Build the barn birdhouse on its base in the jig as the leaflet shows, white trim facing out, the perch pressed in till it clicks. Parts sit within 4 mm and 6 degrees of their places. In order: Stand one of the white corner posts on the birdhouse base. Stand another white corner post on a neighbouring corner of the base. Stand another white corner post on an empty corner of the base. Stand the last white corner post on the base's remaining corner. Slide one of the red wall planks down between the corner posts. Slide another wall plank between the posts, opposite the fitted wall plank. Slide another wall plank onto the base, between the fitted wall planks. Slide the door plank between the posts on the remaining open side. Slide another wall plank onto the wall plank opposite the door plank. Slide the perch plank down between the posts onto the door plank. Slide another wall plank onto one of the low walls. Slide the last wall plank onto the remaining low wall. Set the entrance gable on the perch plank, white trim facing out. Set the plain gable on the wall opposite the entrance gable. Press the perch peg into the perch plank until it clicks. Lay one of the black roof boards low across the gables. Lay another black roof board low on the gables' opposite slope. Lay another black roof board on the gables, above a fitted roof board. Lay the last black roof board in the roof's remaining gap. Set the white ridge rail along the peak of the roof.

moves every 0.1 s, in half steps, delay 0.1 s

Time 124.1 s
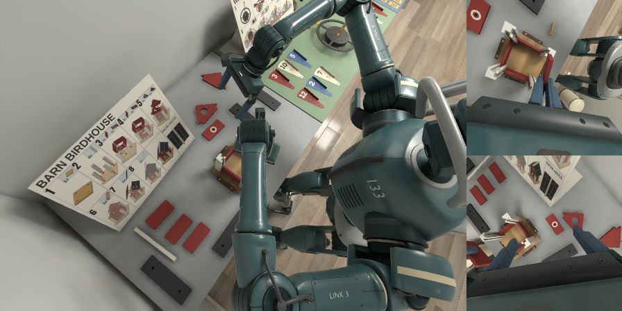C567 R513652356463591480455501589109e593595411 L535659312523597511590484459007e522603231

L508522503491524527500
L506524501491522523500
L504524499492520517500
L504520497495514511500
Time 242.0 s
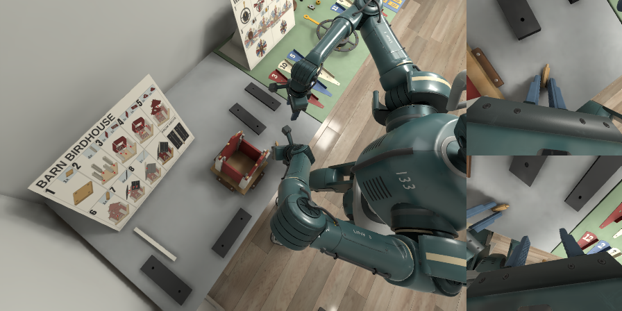C567 R577682371518598502487500599060e618613423 L566705341494587549599500513013e542611262

hold
hold
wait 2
L500488500
R500498498500502500460 L500472500
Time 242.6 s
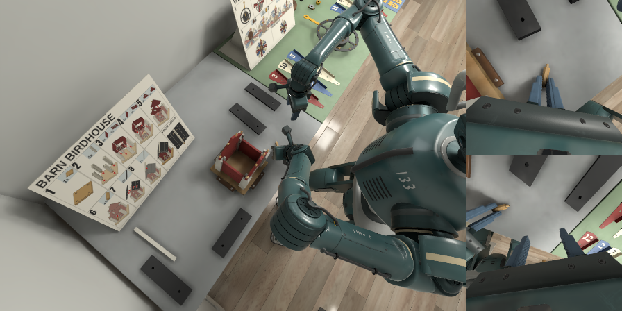C567 R577682371518598502487500599060e618613423 L566704341494587549599500513011e542611262

R494492487498508502460 L500456496498498500500e509452495
R485484476495516505460 L503448488498494500500e511448491
R476478467491524507460 L506448470498482498500e505456474
R470478462489530507463 L506452450499472496500e499466458
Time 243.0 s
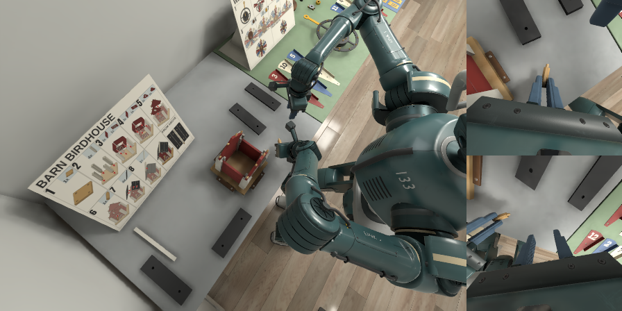C567 R575679367515599498496502600032e617612423 L567694339492587548598500517011e544603260

R463482461487532504500 L501458442496466498500
R458488463487532504500 L495468443496464498500
R456490464485532504500e479490489 L487478444496466500500
R452490464486532502500e477490489 L479486441494466501500
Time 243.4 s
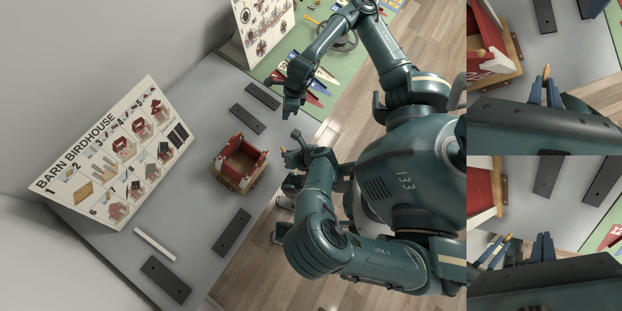C567 R567676359510599486520512597000e612611421 L566686327482588543591498542011e544597251

R450490464486532502500 L471494438496466501500
R450490464486532502500 L464500437498466502500e499496458
R450488462484532500500 L457504438500464502500e500498456
R451488458484530500500 L453504444501466504500e498504453
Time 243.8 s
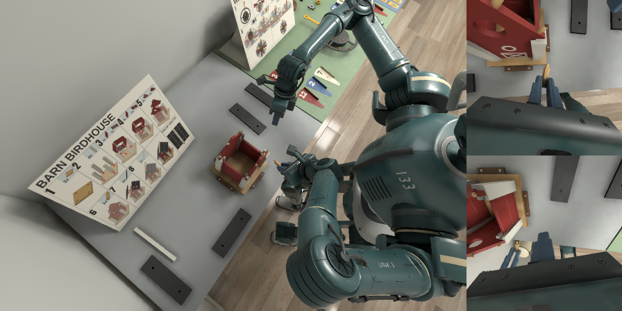C567 R555674351504596474543522587000e607610418 L560685313471589535577500564011e543595241

R453488454484530500500 L453504456503472504500e499508460
R456488452482530500500 L459502471504478502500
R462488451482530498500 L474500485502486502500
R466490447482530496500 L485500492502492502500
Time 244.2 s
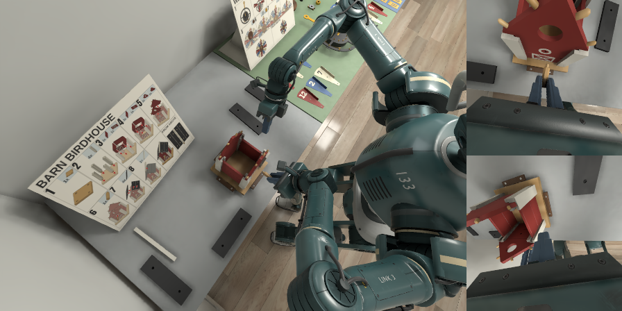C567 R545671341497592461562532572000e600610415 L550685304462587531562500578011e543596232

R471494444480530496500
R477498441480528496500
R484502448483522494500
R489504456487516494500
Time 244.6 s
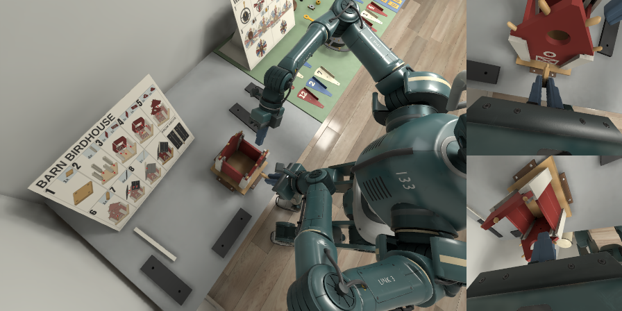C567 R540670328491586450577538551000e595611411 L549685304461587530561500580011e543596231

R494504471490512499500
R498502484494506499500
R501502494498502500500
R500500498
